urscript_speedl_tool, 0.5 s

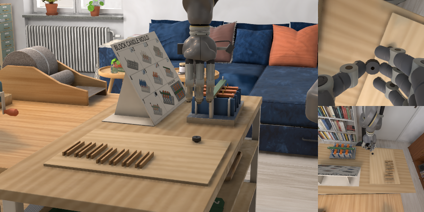R 117 346 1444, 0 100 -3, -3 -3 -100, 21, tips 0 -20 176, 30 14 177, 0 24 178, -30 15 177. Camera 1264, 0 26 97, 100 1 0

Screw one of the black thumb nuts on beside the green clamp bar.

speedl(in_tool([0.071, -0.214, -0.056, -0.02, 0.02, -0.63]), a=5)
rq_move(245)
set_thumb([0.000, 0.000, 0.000])
set_index([0.000, 0.000, 0.000])
set_middle([0.000, 0.000, 0.000])
set_ring([0.000, 0.000, 0.000])
